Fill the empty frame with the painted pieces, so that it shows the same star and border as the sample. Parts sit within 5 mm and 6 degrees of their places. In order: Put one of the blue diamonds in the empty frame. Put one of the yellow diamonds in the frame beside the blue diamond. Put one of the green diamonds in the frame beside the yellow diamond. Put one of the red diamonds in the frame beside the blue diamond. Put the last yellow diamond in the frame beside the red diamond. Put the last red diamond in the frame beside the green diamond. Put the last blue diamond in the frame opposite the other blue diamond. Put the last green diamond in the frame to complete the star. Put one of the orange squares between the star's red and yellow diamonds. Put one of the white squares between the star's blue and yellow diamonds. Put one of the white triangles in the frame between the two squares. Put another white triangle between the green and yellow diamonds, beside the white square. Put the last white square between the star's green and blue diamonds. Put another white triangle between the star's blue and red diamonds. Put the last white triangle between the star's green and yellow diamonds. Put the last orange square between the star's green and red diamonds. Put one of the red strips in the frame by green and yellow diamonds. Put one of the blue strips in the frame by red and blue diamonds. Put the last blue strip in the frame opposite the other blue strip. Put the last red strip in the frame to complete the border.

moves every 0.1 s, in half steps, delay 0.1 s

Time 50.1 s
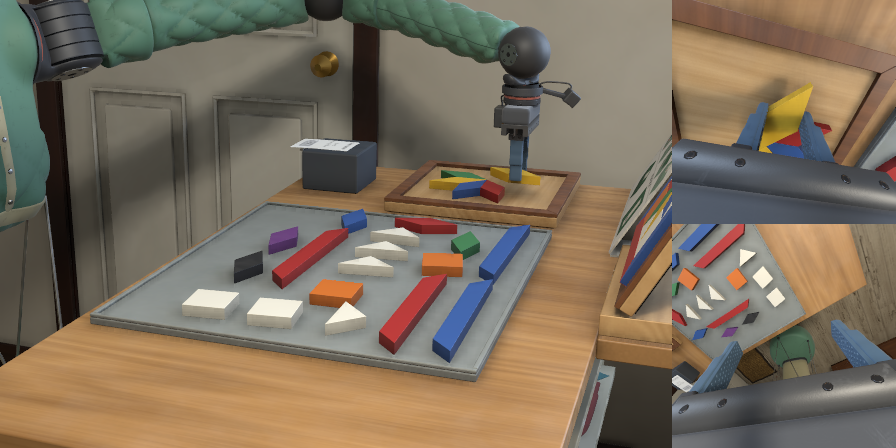C517 R458524550500600500438500422110e340503514 L578620696500600500467500406039e488545785

L497518502
L496516501e511498479
L493510501e511496479
L493504501e509500483
L494502502e509506485
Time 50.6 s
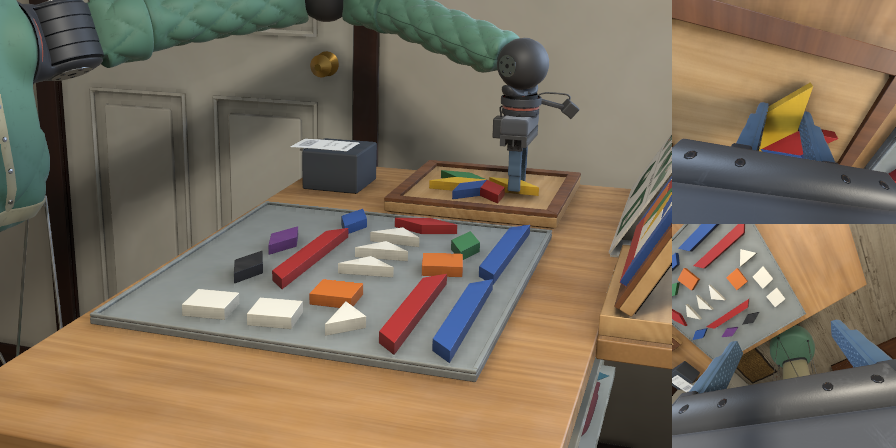C517 R458524550500600500438500422110e340503514 L577625696500600500467500406039e488545785

L496500501500500500510
L496498501500500500508
L497496500
hold
hold
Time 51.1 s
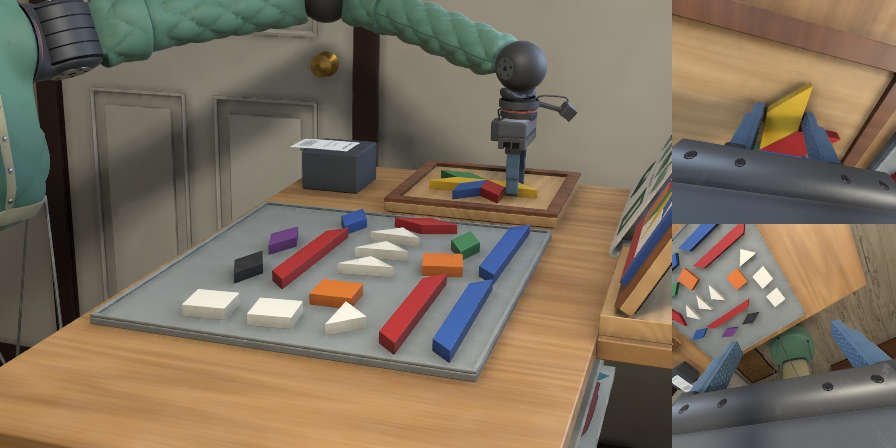C517 R458524550500600500438500422110e340502514 L577626697500600500467500406047e488546785

hold
L497486500
L496476498
L486466488500502500500
L473460475500504500500
L456464456500508500500
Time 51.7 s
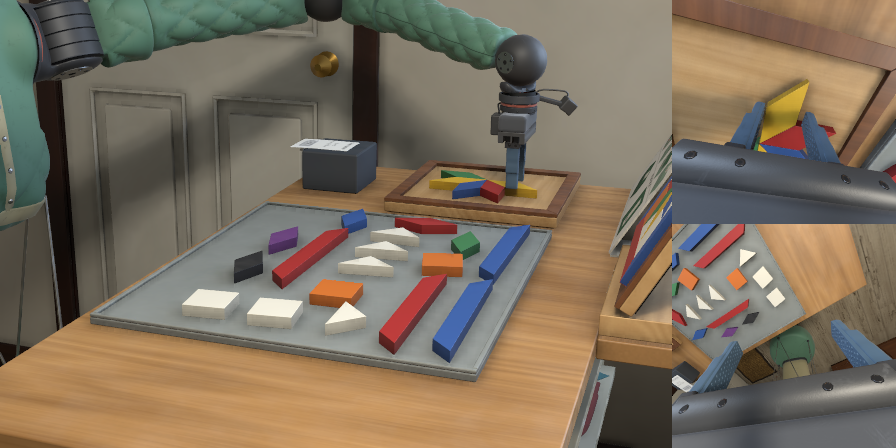C517 R458524550500600500438500422110e340502514 L575621695500600500466500406047e487545786

L442476441500512500511e512486473
L434486432500516500500e514482466
L430490426500518500500
L428494427500518500500
L430496430500518500500
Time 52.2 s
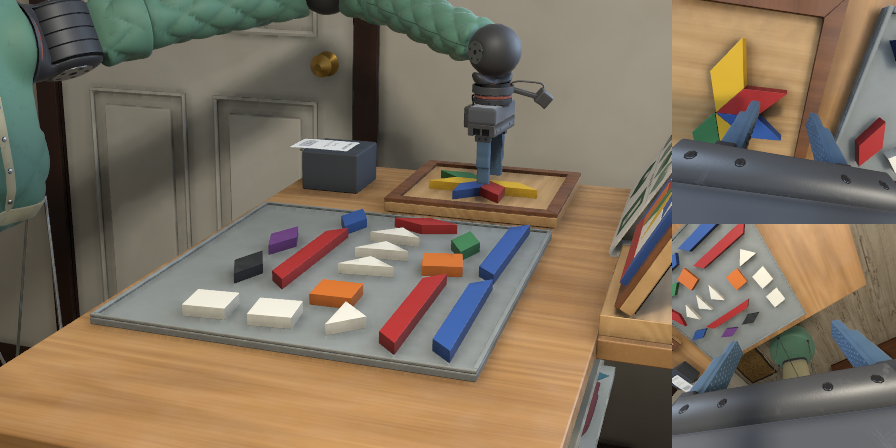C517 R458524550500600500438500422110e340503514 L559617678501600500454500411058e489541782

L429498428500518500500e518486455
L428496427500518500500
L432496429500516500500
L436502433498516501500e519492450
L443504443498516501500
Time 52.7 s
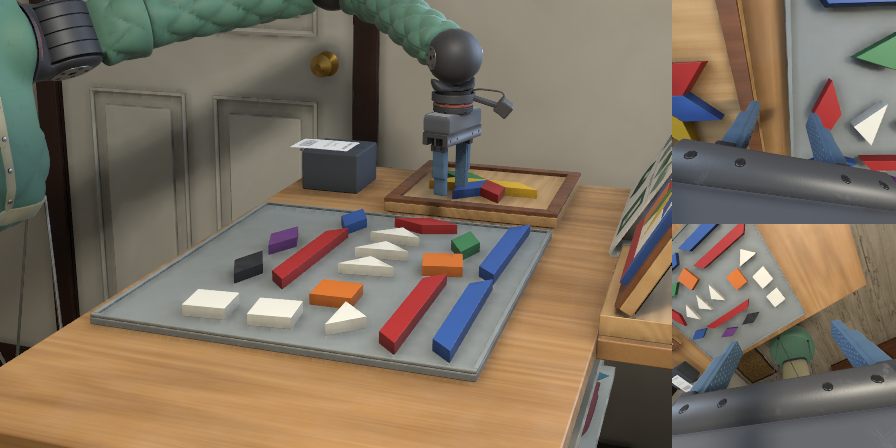C517 R457524550500600500438500422110e340502515 L541618658501600500440501420058e493538773

L454506454500514500500
L471508472500510500500
L483508485500508500500
L491504495
hold
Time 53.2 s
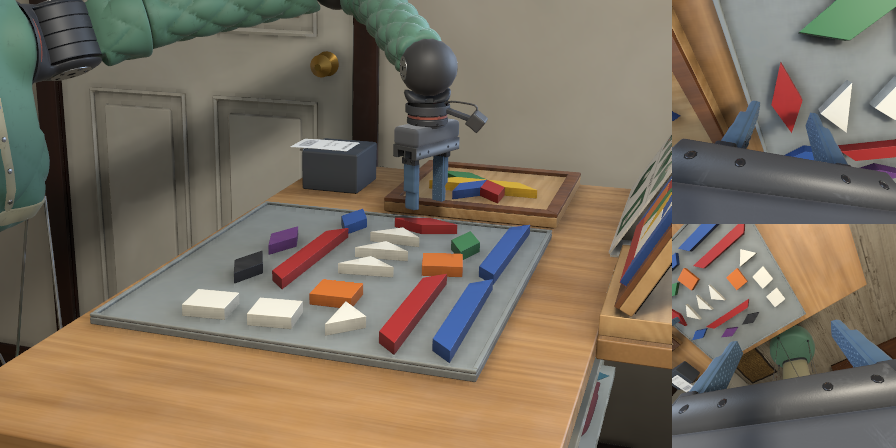C517 R458524550500600500438500422110e340502515 L533621650501600500432500427058e494538768

L497496500
hold
L497500500
L497510500
L498520501500498500500
L498526501
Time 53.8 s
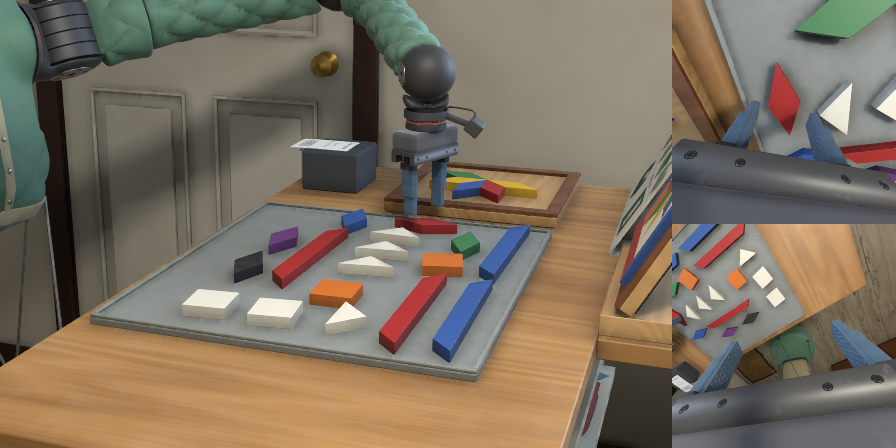C517 R458524550500600500438500422110e340502515 L533623649500600500432500426058e495539767

L497526500e508508481
L497520500e508506478
L497510500e507504482
L496504501
L497500500
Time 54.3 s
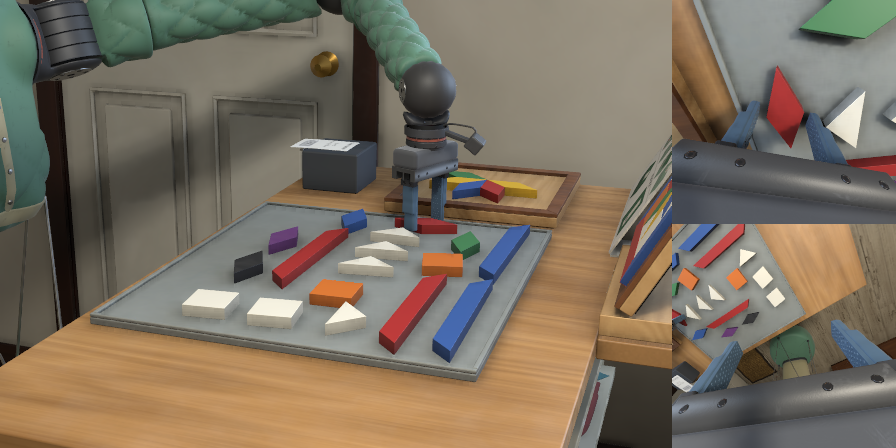C517 R458524550500600500438500422110e340503515 L533629649500600500433500426058e495540767

hold
L497498500500500500473
hold
hold
hold
